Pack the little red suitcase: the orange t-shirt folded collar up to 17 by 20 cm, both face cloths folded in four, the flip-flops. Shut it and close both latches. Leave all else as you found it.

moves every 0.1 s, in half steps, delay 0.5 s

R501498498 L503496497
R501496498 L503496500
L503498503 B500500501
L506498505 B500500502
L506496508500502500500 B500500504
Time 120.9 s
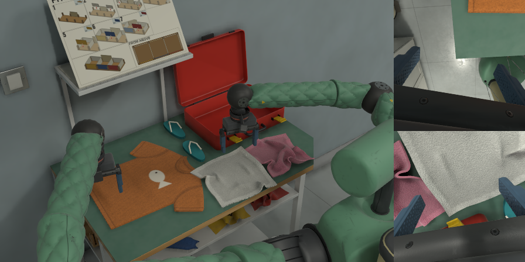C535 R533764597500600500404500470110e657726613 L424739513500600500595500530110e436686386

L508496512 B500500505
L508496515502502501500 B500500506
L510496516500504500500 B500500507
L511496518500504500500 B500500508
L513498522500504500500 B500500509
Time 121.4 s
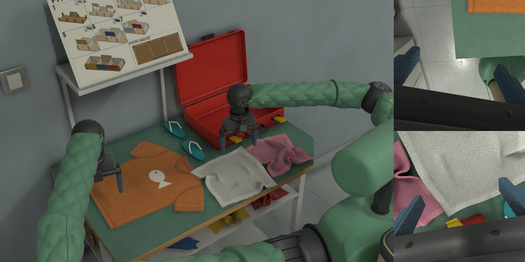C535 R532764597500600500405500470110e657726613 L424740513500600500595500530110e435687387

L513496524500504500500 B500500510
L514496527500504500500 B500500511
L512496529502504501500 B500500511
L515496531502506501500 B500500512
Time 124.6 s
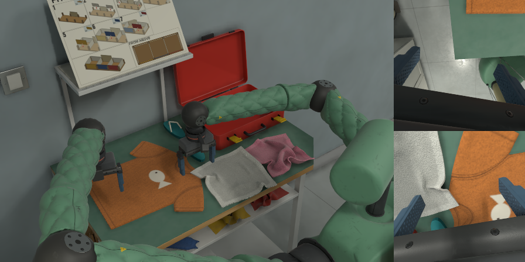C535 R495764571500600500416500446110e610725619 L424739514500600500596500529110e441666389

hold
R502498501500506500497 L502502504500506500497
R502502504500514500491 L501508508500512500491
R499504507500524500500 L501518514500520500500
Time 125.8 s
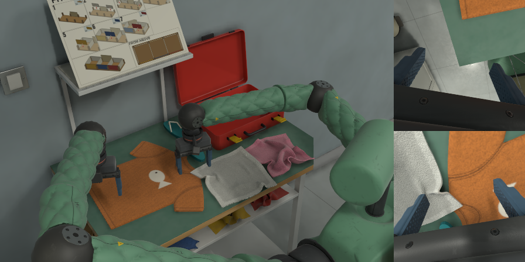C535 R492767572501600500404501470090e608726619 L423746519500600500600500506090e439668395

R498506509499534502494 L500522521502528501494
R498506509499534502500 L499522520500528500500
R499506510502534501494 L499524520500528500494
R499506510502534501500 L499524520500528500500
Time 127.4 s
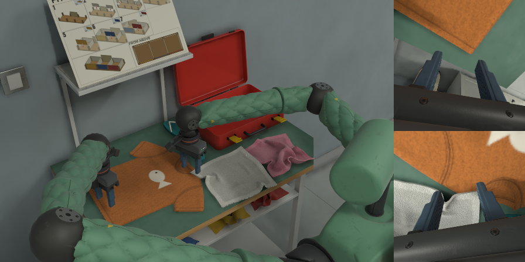C535 R489774581500600500424500565045e609728620 L420769537500600500572500431045e430677415

R499502504502520501500 L501512511500516500500
R502500501502510501500 L502504504500510500500
hold
hold
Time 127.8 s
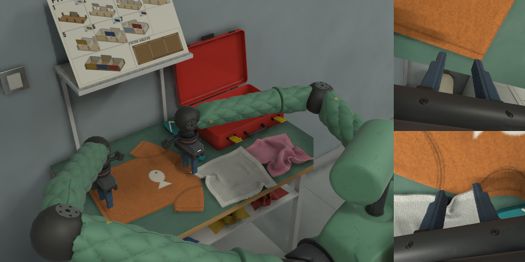C535 R488776583501600500441500581036e609727620 L419775541500600500557500418036e428679421

hold
hold
hold
R503496500 L503494500
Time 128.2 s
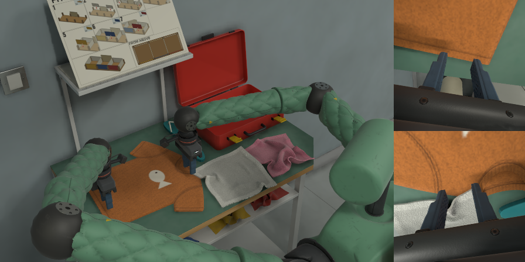C535 R488777584500600501449500586036e609728620 L419777543500600500550500414036e428680422

R504494498 L504492498
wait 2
R503496500
hold
R503500500 L503500500
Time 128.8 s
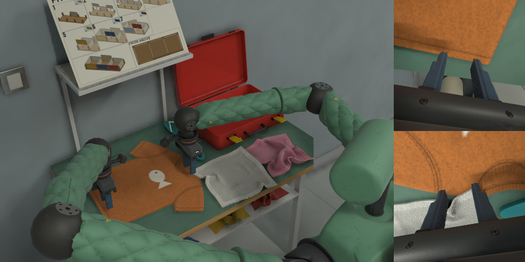C535 R488777583500600501449500586036e609728620 L419776543500600500550500414036e428680422

R504510498 L504508498
R505522497 L504520495
R507532498 L502532494
R507540498 L502540494
R505542497 L503542497
R504538498 L503536497
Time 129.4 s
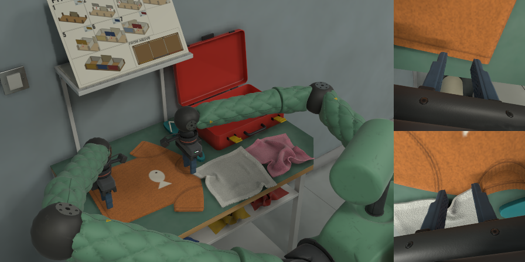C535 R488777583500600501449499586036e609728620 L419777543500600500550500414036e428680422

R503528500 L503526500
R503516500 L504516498
L504506498
R503500500
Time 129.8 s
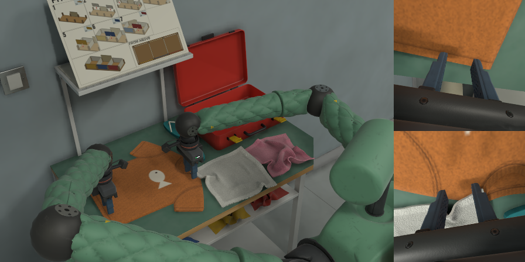C535 R489784583500600501449500586036e610732620 L419784542500600500550500414036e427683424

hold
hold
hold
R503502500500500500493 L501502498500500500493
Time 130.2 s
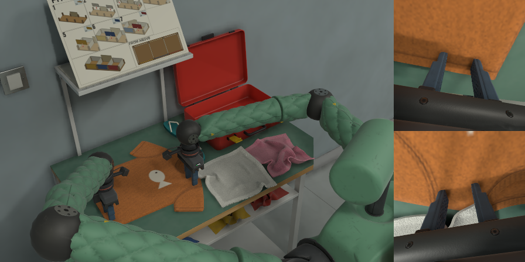C535 R489790583500600501449500586036e610735620 L419790542500600500550500414036e426684425

hold
hold
hold
R501502498500500500494 L503502500500500500494
hold
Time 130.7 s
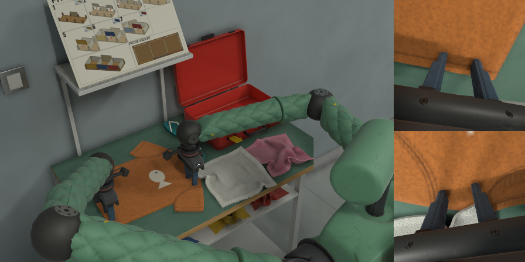C535 R489790583500600501449500586036e610735620 L420790542500600500550500414036e426684425

R503502500500500500494 L503502500500500500494
hold
R503502500500500500493 L501502498500500500493
hold
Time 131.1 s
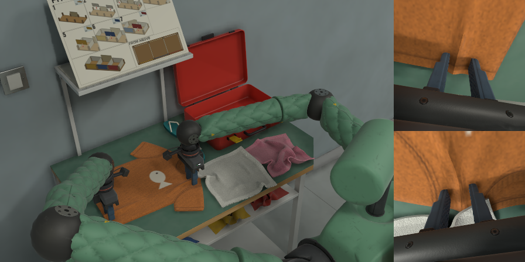C535 R489790583500600501449500586029e610735620 L419790542500600500550500414029e426685425

R503502500500502500496 L501502498500500500496
hold
hold
hold
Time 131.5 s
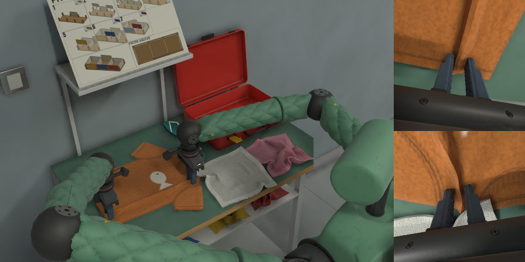C535 R489790583500600501449500586011e610735620 L420790542500600500550500414011e426685425

hold
hold
hold
hold
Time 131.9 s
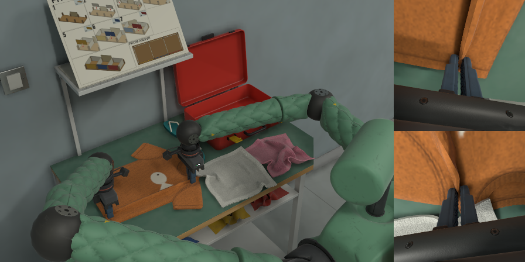C535 R489790583500600501450500586006e610735620 L419790542500600500550500414006e426685425

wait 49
R495490493 L496490492
R486478486500498500500 L489476482500498500500
R480458478 L482458474500498500495
R479442475500498500495 L482442469500498500500
R488434477 L491434474
R497434482499498502500 L501432477499498502500
R504432485 L507430480499498502500
R509434484500498500500 L510430479500498500500
R510432482 L511432478
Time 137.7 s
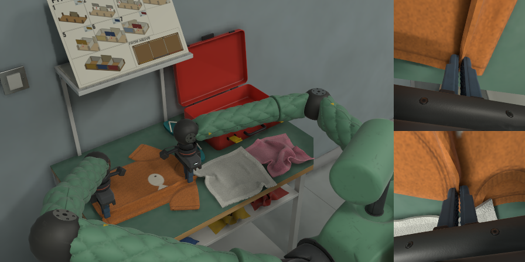C535 R486786581500600500449500586005e606733619 L417786539500600500551500414004e426684420

R510428479500498500500 L512430476500498500500
R512432479500498500500 L515432476
R515434479500498500500 L518434476
R518436479 L519436474498498499500
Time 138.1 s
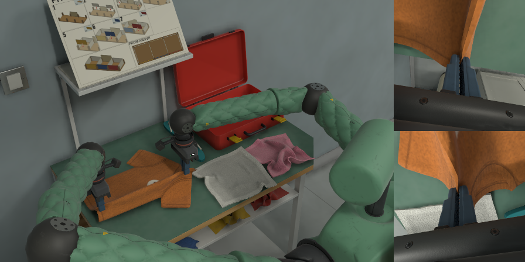C535 R485772576500600500448500586003e604725618 L416771534500600500552500415003e429681411

R518436479500498500500 L520434473
R519434474 L522434471
R520436470e496468492 L523434467499498502500
R522438468e495466490 L523438467
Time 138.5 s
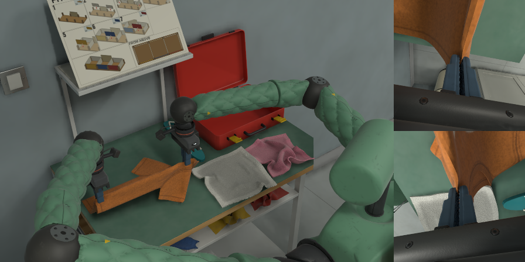C535 R486757572500600500447499585003e604718617 L418758529500600501553501415003e431678403

R523438470500498500500e500448487 L524436465
R523440470e507434485 L526440467
R526440467e506440484 L528442464500498500500
R525446464498498499500 L527446462
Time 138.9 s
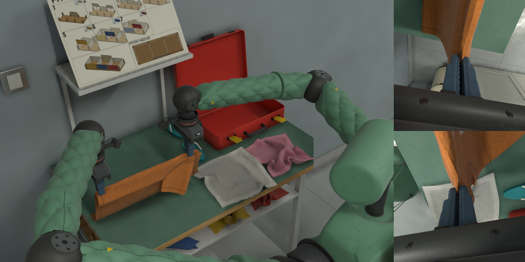C535 R489746568500600501446499584003e604712616 L422746524500600501554500416003e433677398

R527448462 L527446462
R527450462 L528448461
R530452462 L529452459e502510476
R531454461 L532454456e502514476
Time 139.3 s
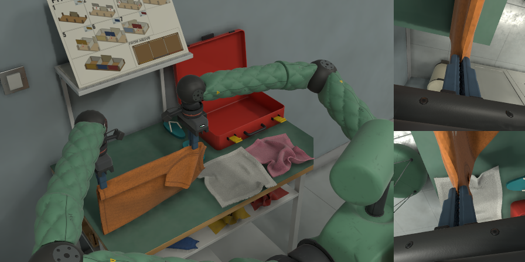C535 R494732561500600501445499584003e607697613 L427732516500600500555500416003e436675388

R532456456e499472489 L533456455e504514474
R533458452e511446481 L534456453
R536456449e517438477 L534458450
R540458447e511452481 L537460447
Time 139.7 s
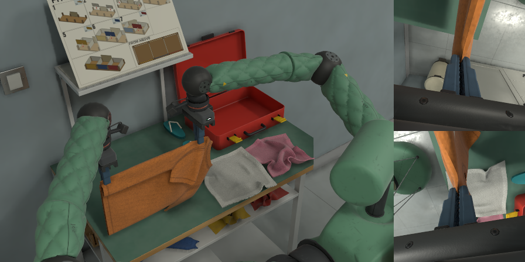C535 R499722553500600500445500583003e608691611 L432722508500600501555501417003e438677381

R538464449 L537464450
R529472459 L531470461
R523480470 L523478470
R514488483 L514488483
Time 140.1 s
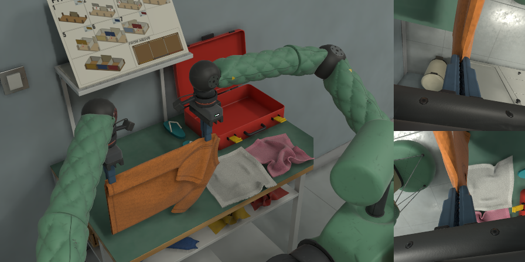C535 R504715545500600500445500583003e610684609 L437714500500600501555501417003e439680375

hold
hold
hold
hold
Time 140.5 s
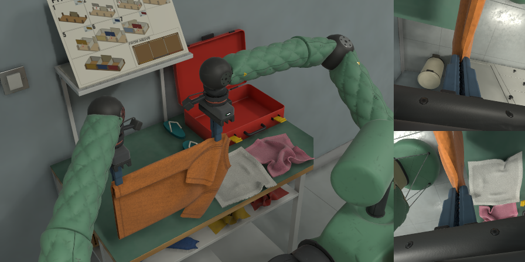C535 R512707534500600500445500583003e613675605 L445707489500600501555501417003e440685367

hold
hold
hold
hold
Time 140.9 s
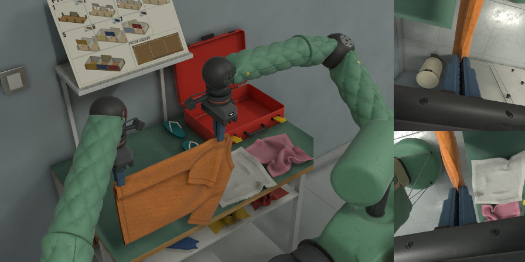C535 R513706533501600500445500583003e613674605 L446706488500600500555500417003e440685367

hold
hold
hold
hold
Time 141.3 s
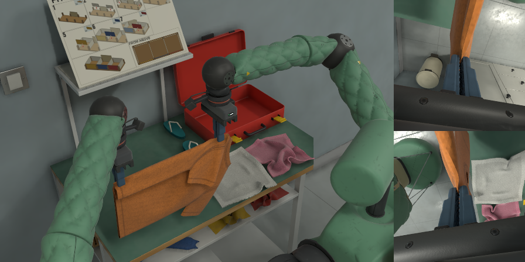C535 R513706533500600500445500583003e613674605 L446706488500600500555500417003e440685367

hold
hold
hold
hold
